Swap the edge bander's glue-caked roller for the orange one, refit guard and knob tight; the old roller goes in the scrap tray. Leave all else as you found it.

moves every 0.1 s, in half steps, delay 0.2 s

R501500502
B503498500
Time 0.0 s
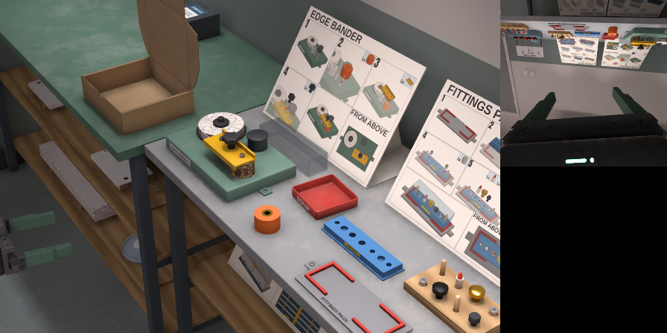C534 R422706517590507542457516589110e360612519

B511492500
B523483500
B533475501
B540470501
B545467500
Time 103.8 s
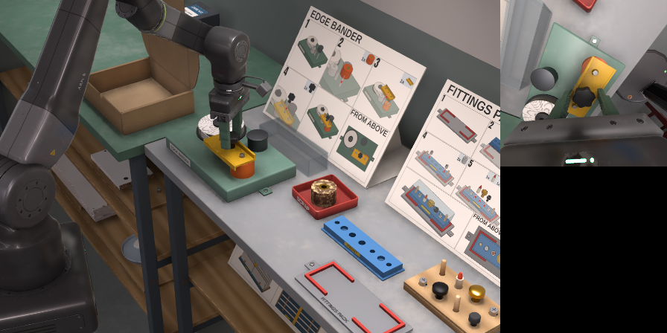C534 R486748652500600500480500402052e434626608

R499498498500396500500
R497498499500396500500
R497498499500396500500
R499498498500394500500
R499498496500394500500
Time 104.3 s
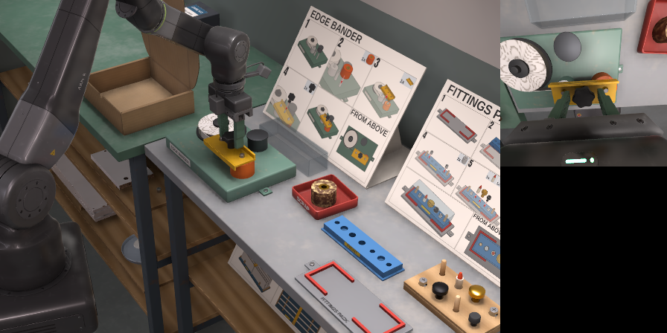C534 R486748652500600500572500430052e434626608

R499498496500396500500
R499498498500396500500
R499498498500396500500
R499498498500396500500
R499498498500396500500
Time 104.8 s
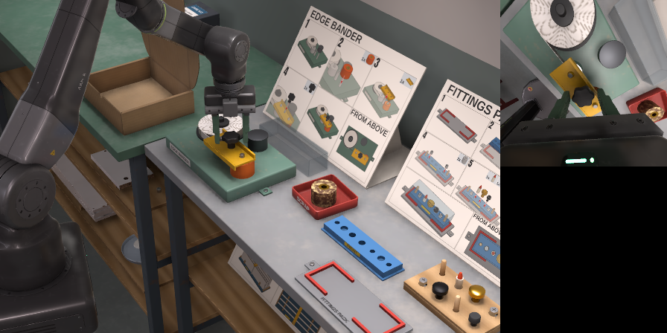C534 R486748652500600500597500524052e434626608

R499498498500396500500
R499498498500394500500
R499498498502394499500
R497498499502396499500
R499498496500404500500
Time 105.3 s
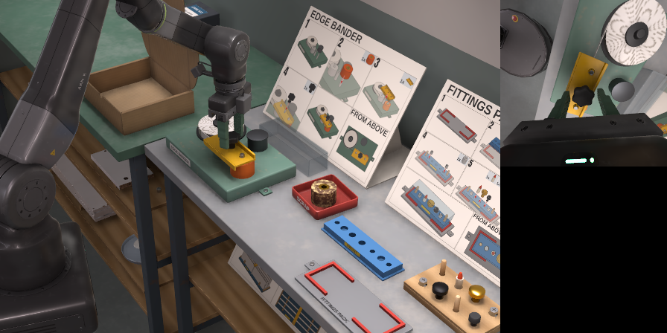C534 R486748652500600500531500595052e434626608

R499498496500440500500
R499498498500480500500
hold
R497498499500500500478
hold
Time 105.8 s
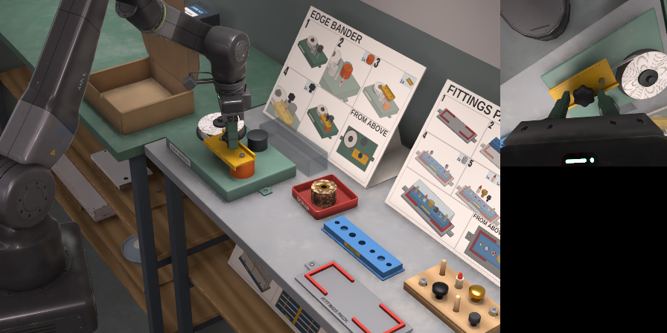C534 R486748652500600500485500599052e434626608

hold
hold
hold
hold
R499500498502546499500
R499500498502590499500
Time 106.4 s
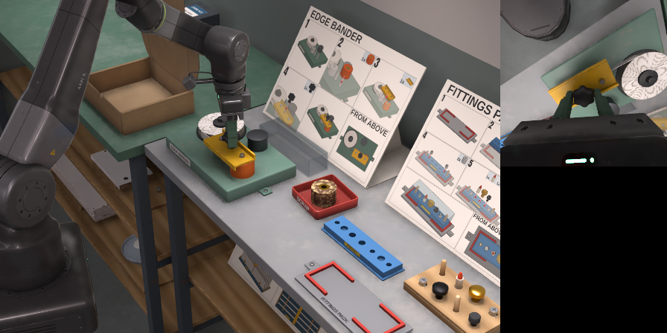C534 R486748652500600500485500599040e434626608

R499500498502604499500
R499500498499604498500
R499500498499604498500
R499500498502606499500
R499500498502606499500
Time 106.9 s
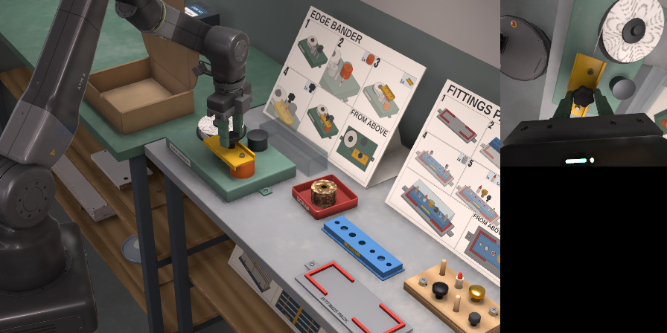C534 R486748652500600499571501570040e434626608

R499500498502604499500
R499500498501604497500
R499500498499604498500
R499500498499606498500
R501500497499606498500
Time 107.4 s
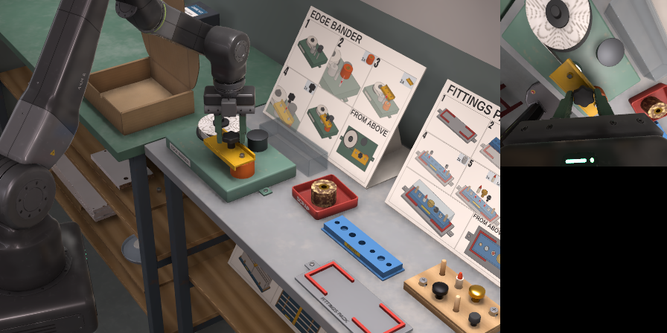C534 R486748652499600500597501478040e434626608

R501500497499604498500
R501500497499604498500
R501500497499604498500
R501500497499604498500
R501500497499606498500
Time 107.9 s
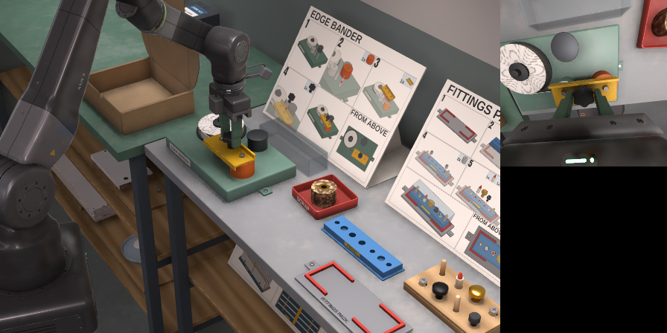C534 R486748652499600500533501406040e434626608

R501500497499606498500
R501500497499604498500
R501500497498604501500
R501500497500604500500
R501500497500604500500
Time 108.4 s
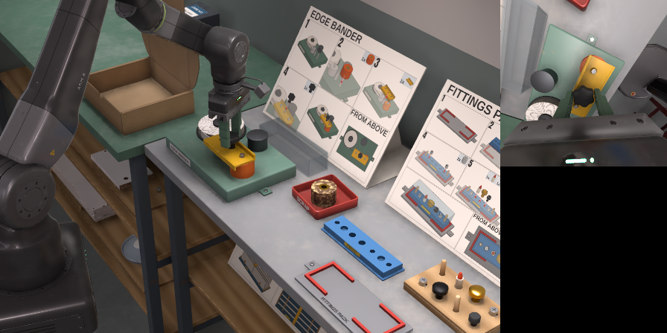C534 R486748652500600501438500422040e434626608

R501500497498606501500
R501500497500606500500
R501500497500604500500
R501500497500596500512
R501500497500560500500
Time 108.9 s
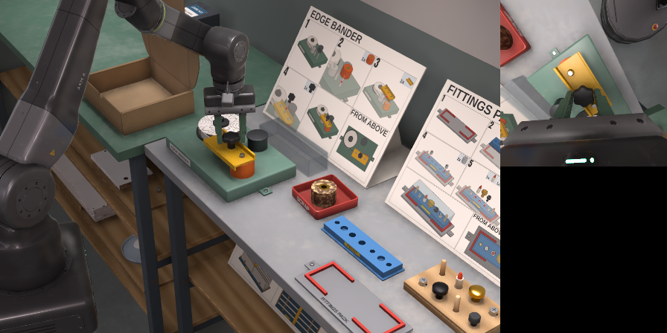C534 R486748652500600500401500511040e434626608

R501500497500522500500
hold
hold
R497498497
R497498497500492500500
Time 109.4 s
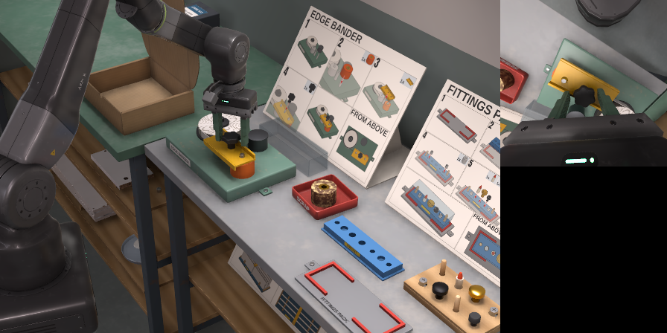C534 R486748652500600500407500538052e434626608

R497498497500454500500
R499498498500414500500
R499498498500398500500
R499498498500396500500
R499498496500396500500
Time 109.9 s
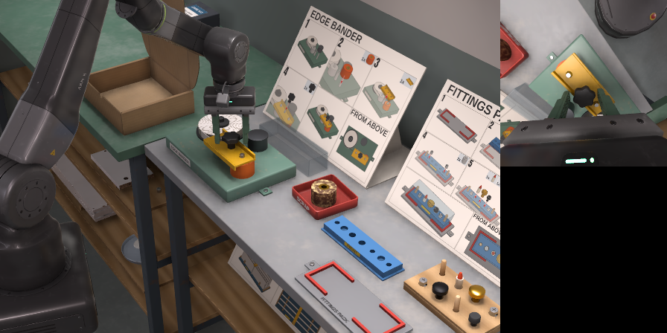C534 R486748652500600500401500484052e434626608

R499498496500396500500
R499498498500396500500
R497498499500396500500
R497498499500394500500
R499498498500394500500
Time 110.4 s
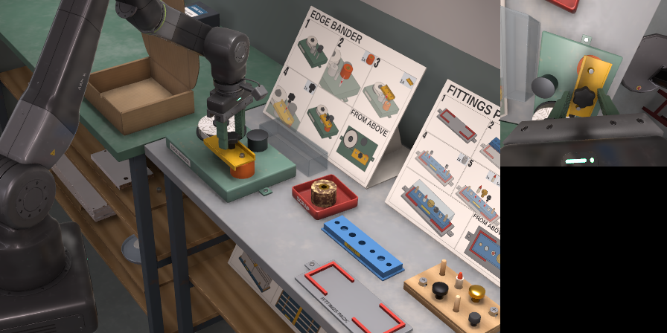C534 R486748652500600500460500408052e434626608

R499498498498396501500
R499498496498396501500
R499498498500396500500
R499498498500396500500
R499498498500396500500
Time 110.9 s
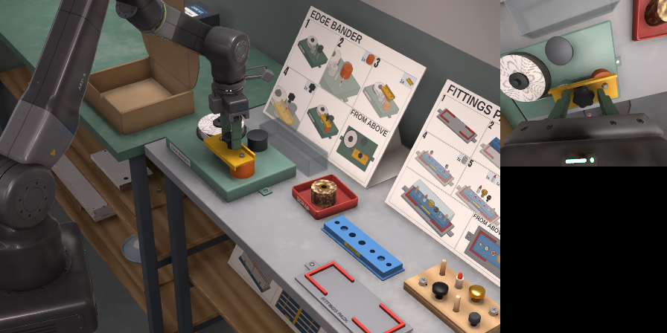C534 R486748652500600500557500418052e434626608

R499498498500396500500
R499498496500394500500
R499498496500394500500
R499498498500396500500
R499498498500396500500
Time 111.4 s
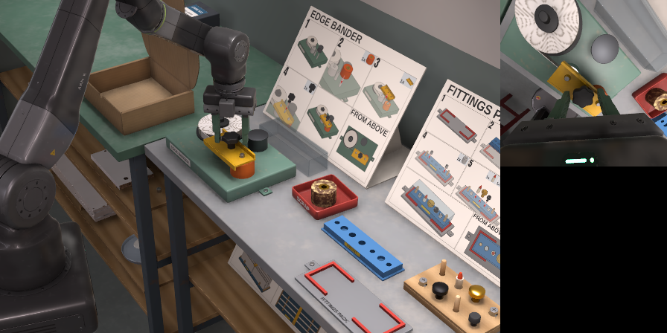C534 R486748652500600500600500504052e434626608

R497498499500396500500
R497498499500396500500
R499498498500396500500
R499498496500396500500
R499498496500394500500
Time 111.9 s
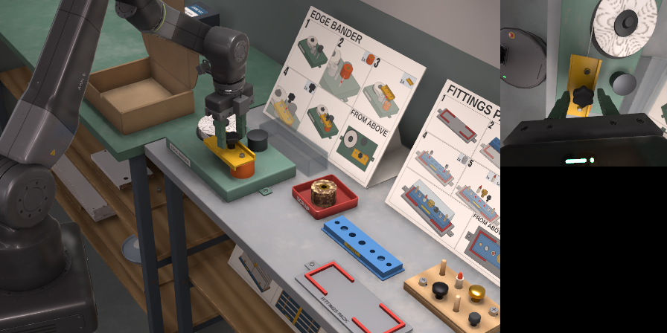C534 R486748652500600500550500586052e434626608

R499498498500402500500
R499498498500440500500
hold
hold
R499498498500500500478
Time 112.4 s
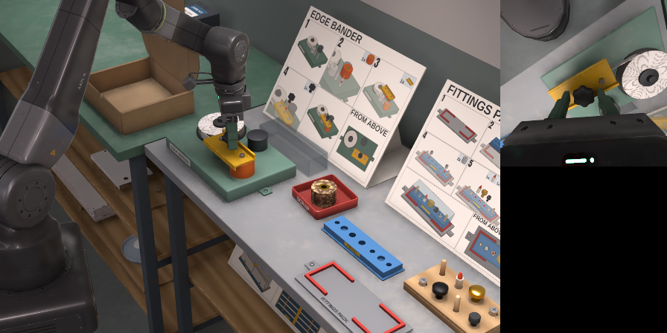C534 R486748652500600500485500599052e434626608

hold
hold
hold
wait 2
R499498496502546499500
R499498496502592499500
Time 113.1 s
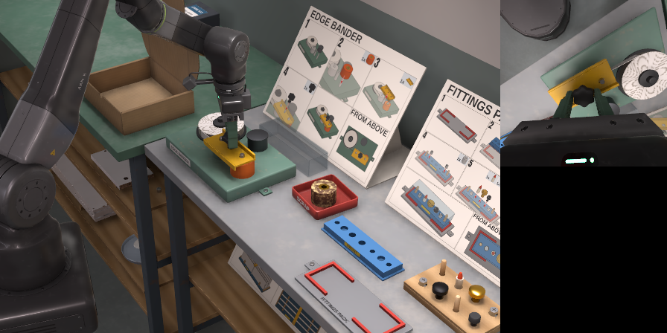C534 R486748652500600500485500599040e434626608

R499498498502608499500
R499498498502608499500
R499500498502608499500
R499500498502608499500
R499500498501608497500
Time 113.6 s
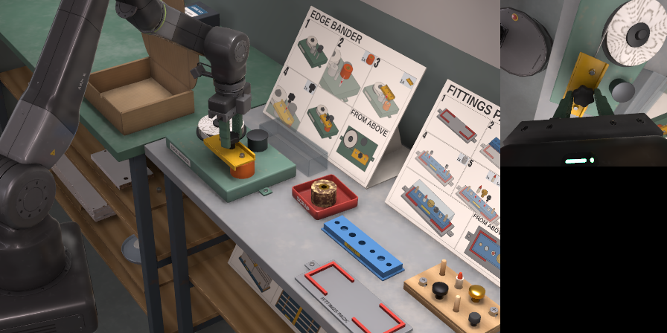C534 R486748652500600499566501575040e434626608

R500500500499608498500
R500500500501608497500
R500500500501608497500
R500500500501608497500
R502500499501606497500
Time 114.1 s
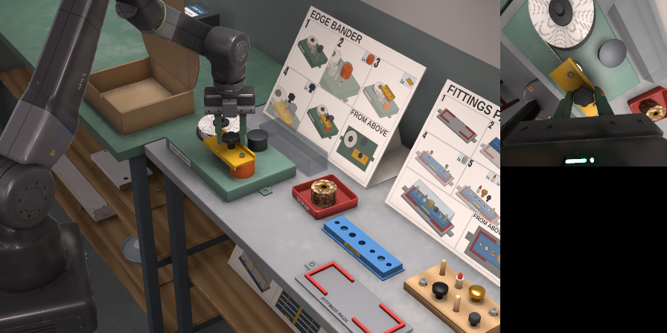C534 R486748652499600499598501482040e434626608

R502500499499606498500
R502500499499608498500
R502500499499608498500
R502500499499608498500
R502500499499608498500
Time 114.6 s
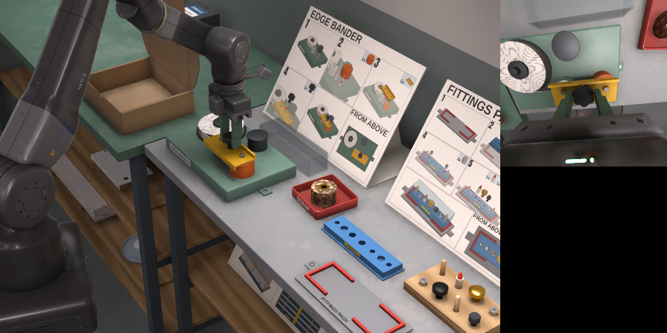C534 R485748652499600500535501406040e434626608

R503500497499604498500
R503500497499588498500
R503500497497570499500
R503500497497562499500
R501500497497562499500
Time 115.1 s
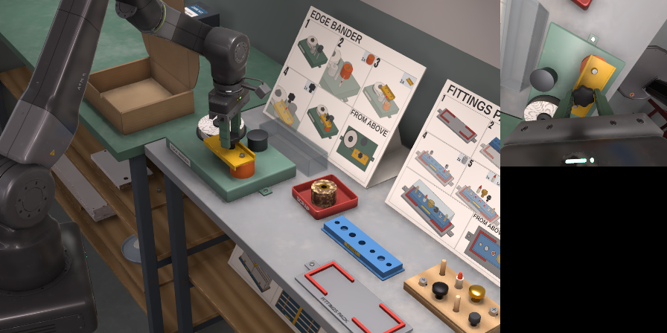C534 R485748652499600501445500416040e434626608

R501498497498562501500
R501498496500562500500
R501498496500564500500
R501498496500562500500
R499498498500540500500
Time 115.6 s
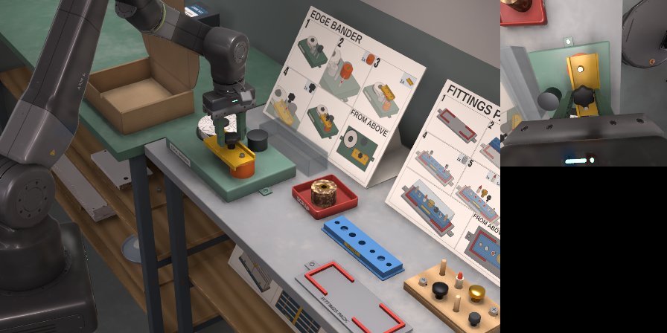C534 R486748652500600500409500459041e434626608

hold
hold
R500498500500506500520
hold
hold
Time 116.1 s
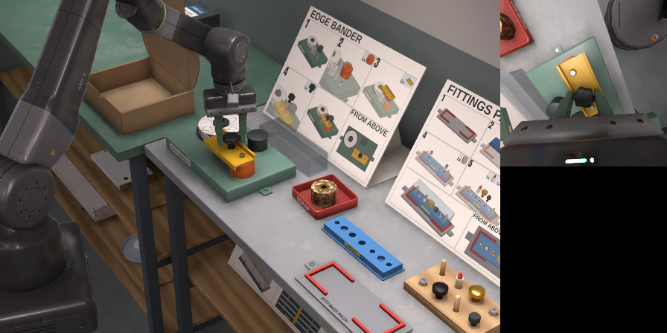C534 R486748652500600500402500479040e434626608

R500498500502504499500
hold
hold
R499496496
R499482496
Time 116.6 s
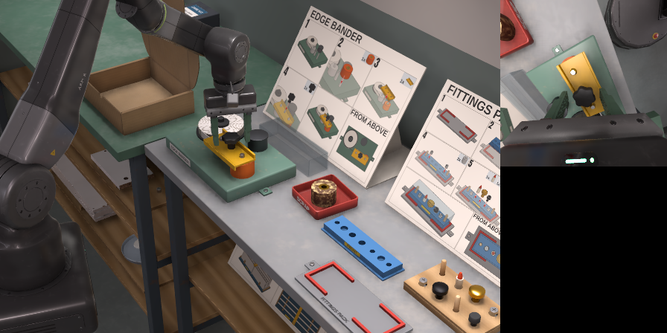C534 R486748652500600500402500481060e434626608

R497462497
R493436492504500494500
R486420484511498490540
R475424473517498483540
R468442465523498477540
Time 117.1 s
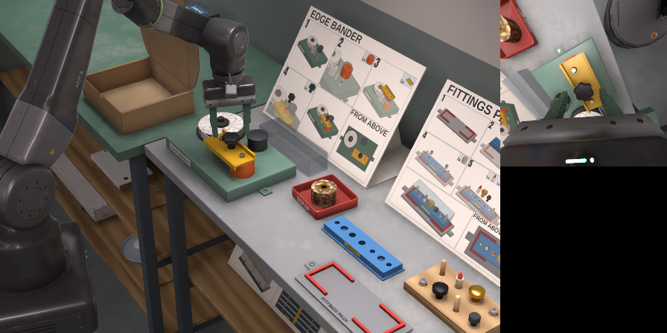C534 R485738651503600503402503481060e428618600

R465452462527498475540
R466456464528500477540
R469460467524502479535
R474466469521502482500
R481476477514500486500
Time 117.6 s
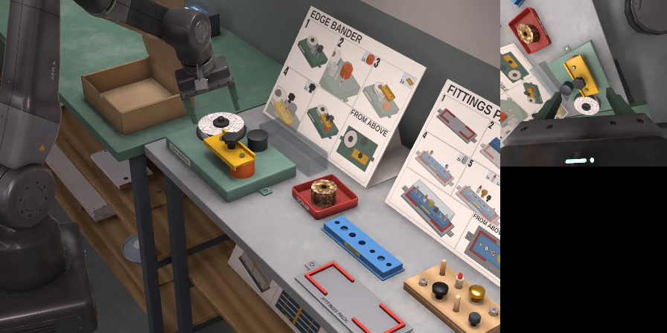C534 R477723642523594526405528484107e412604579

R489486487510500492500
R494494496
hold
hold
hold
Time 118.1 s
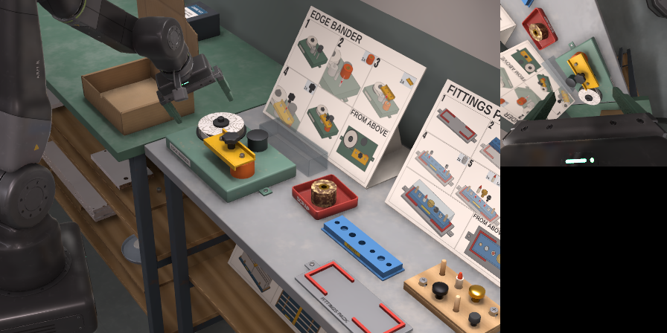C534 R473718638531588535408537488110e407602572

hold
hold
R501500497
hold
hold
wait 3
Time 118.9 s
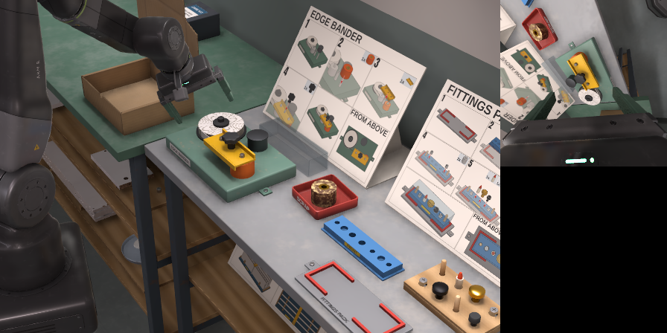C534 R473719638531588535408537488110e407602573

hold
hold
hold
hold
hold
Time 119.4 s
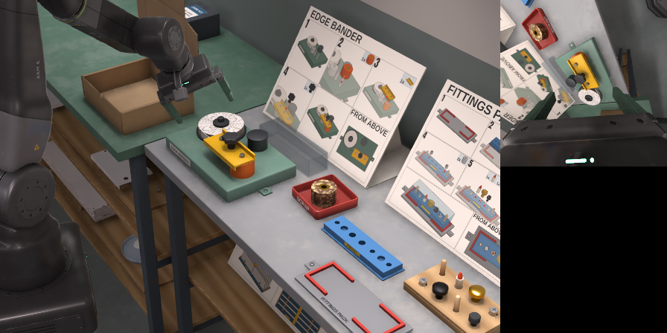C534 R473719638531588535408537488110e407602573

done
